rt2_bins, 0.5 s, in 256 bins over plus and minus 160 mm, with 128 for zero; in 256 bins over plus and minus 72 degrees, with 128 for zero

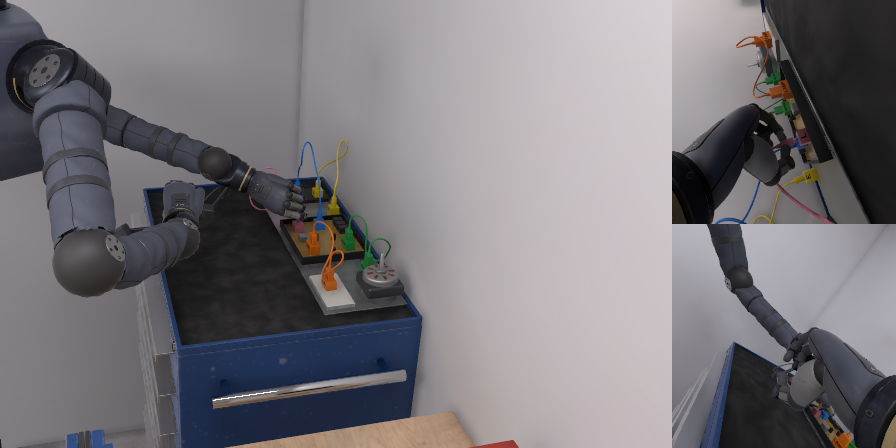R 310 -162 124, 46 58 -67, 41 53 74, 8, tips 18 30 106, 18 64 108, 6 44 74, -10 40 66, -21 39 59. L 603 -221 56, 85 -19 -49, 21 98 -2, 0, tips 19 -35 106, 19 -56 108, 6 -45 63, -10 -43 56, -22 -42 51. Base. Camera -523 -1375 841, 65 61 -45, 70 -71 6

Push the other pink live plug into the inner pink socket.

0 128 128 128 128 128 128 232 128 128 128 128 128 128 128 128 128 128 128 128 128 128 128 129 129 120 128 128 128 254 129 118 118 131 137 118 128 128 128 128 128 128 128 128 128 128 128 128
